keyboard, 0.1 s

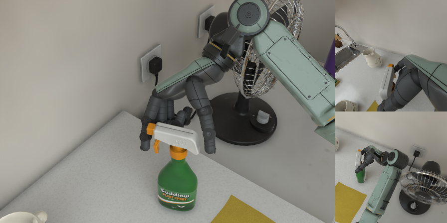R 17 502 437, -2 67 -74, -94 24 25, 72, tips 19 -6 149, 20 118 150, 8 52 89, -13 48 79. Camera 1597, 0 69 72, 100 0 0

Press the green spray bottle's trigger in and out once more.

> r2 w1 x1 index 0 -1 0
